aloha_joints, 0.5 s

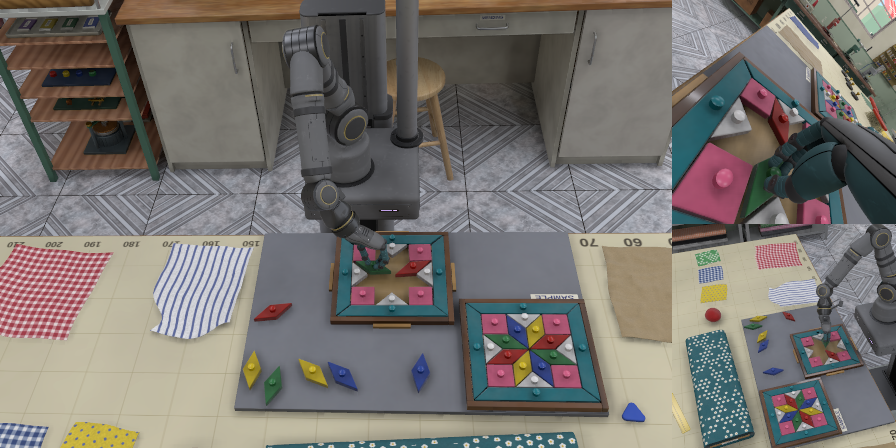R joints 49 16 47 129 41 39 -110, 386 80 47, 0 0 -100, 28 96 0, 8, tips 12 29 105, 20 49 106, 5 50 105. Torso joints 540. Base. Camera 1477 152 1270, -70 -9 -71, -6 100 -7
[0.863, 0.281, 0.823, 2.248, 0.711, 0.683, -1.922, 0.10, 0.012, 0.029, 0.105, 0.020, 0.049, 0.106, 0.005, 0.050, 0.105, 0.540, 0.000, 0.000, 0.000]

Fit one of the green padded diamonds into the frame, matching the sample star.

[0.865, 0.304, 0.814, 2.251, 0.704, 0.668, -1.938, 0.00, 0.013, 0.033, 0.105, 0.020, 0.047, 0.105, 0.005, 0.048, 0.105, 0.540, 0.000, 0.000, 0.000]
